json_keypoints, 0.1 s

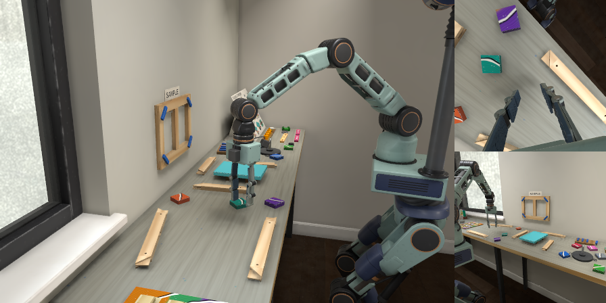R 483 384 889, -1 1 -100, -92 40 1, 52. Base. Camera 136 1429 1362, 34 -90 -28, -93 -36 1
{"arm": {"points": [484.1, 383.1, 1008.8, 516.0, 369.8, 888.5, 450.5, 398.5, 889.2]}, "base": [0.0, 0.0, 0.000]}

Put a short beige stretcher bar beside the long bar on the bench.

{"arm": {"points": [516.4, 348.0, 1007.8, 545.6, 329.0, 887.6, 485.4, 367.6, 888.1]}}
